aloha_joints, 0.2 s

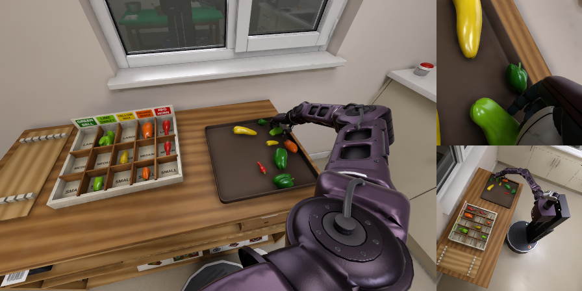R joints 70 77 -109 53 139 -23 -56, 437 -610 25, 0 -17 -99, 100 1 0, 37, tips 13 5 104, 13 73 105, 5 36 62, -8 34 56, -18 33 50. Torso joints 685. Base. Head -34 49. Camera 115 -48 583, 54 -37 -75, -56 -83 0
[1.228, 1.346, -1.898, 0.926, 2.427, -0.410, -0.971, 0.46, 0.013, 0.005, 0.104, 0.013, 0.073, 0.105, 0.005, 0.036, 0.062, -0.008, 0.034, 0.056, -0.018, 0.033, 0.050, 0.685, 0.000, 0.000, 0.000, -0.600, 0.851]

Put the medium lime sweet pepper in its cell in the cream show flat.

[1.228, 1.346, -1.898, 0.926, 2.426, -0.410, -0.971, 0.34, 0.013, 0.011, 0.104, 0.013, 0.066, 0.105, 0.005, 0.036, 0.062, -0.008, 0.034, 0.055, -0.018, 0.033, 0.050, 0.685, 0.000, 0.000, 0.000, -0.600, 0.851]
